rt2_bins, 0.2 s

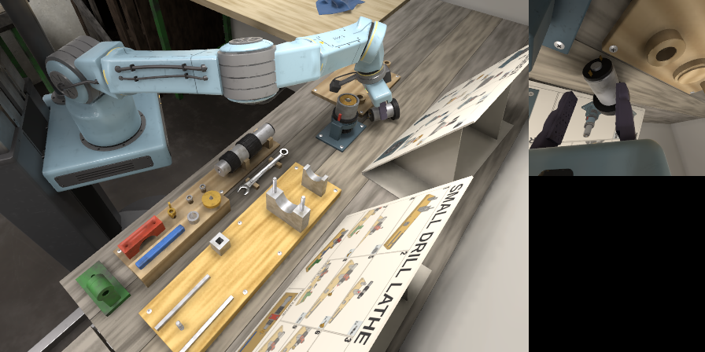R 741 -140 51, 35 -5 -94, 15 99 0, 52. Base. Camera 254 -739 636, 17 60 -78, 95 -30 -2

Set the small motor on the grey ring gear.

0 134 127 116 128 126 128 70 128 128 128
